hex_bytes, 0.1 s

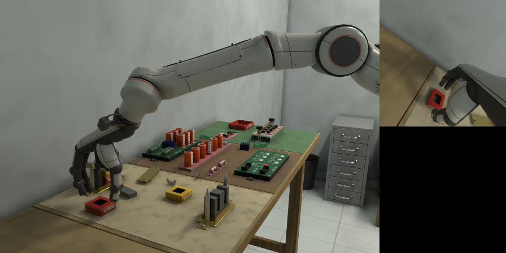R -224 356 798, 0 100 0, -86 0 51, 73, tips 22 19 177, 34 113 178, 9 114 178, -14 57 94, -30 55 85. Camera 409, 0 23 97, 100 -1 0

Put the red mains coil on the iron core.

7F980386880080080077A7FD8108008007F28008007ED800800800800800800800
